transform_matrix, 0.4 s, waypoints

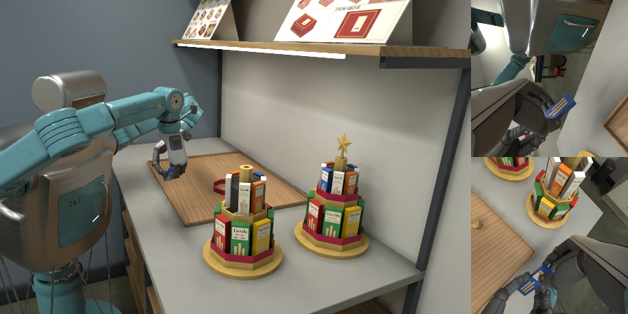R 476 57 197, -42 44 -79, 59 -53 -61, 13, tips 15 30 125, 21 60 126, 5 58 126. L 446 86 174, 45 -46 -77, 71 71 0, 23, tips 16 -29 124, 21 -67 125, 5 -67 124. Base. Camera 964 -795 568, -31 90 -32, 94 33 3
right matrix: 0.687 0.592 -0.421 0.476 0.725 -0.526 0.444 0.057 0.042 -0.610 -0.791 0.197; gripper: 0.013; thumb: 0.015 0.030 0.125; index: 0.021 0.060 0.126; middle: 0.005 0.058 0.126
left matrix: -0.543 0.707 0.453 0.446 0.539 0.707 -0.457 0.086 -0.643 -0.004 -0.766 0.174; gripper: 0.023; thumb: 0.016 -0.029 0.124; index: 0.021 -0.067 0.125; middle: 0.005 -0.067 0.124
base: 0.000 0.000 0.000

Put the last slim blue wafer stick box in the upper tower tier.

right matrix: 0.687 0.592 -0.421 0.476 0.725 -0.526 0.444 0.057 0.042 -0.611 -0.791 0.197; gripper: 0.000; thumb: 0.016 0.037 0.124; index: 0.020 0.054 0.125; middle: 0.005 0.055 0.125
left matrix: -0.543 0.707 0.453 0.446 0.539 0.707 -0.457 0.086 -0.644 -0.004 -0.765 0.174; gripper: 0.008; thumb: 0.016 -0.037 0.122; index: 0.021 -0.062 0.124; middle: 0.005 -0.063 0.123
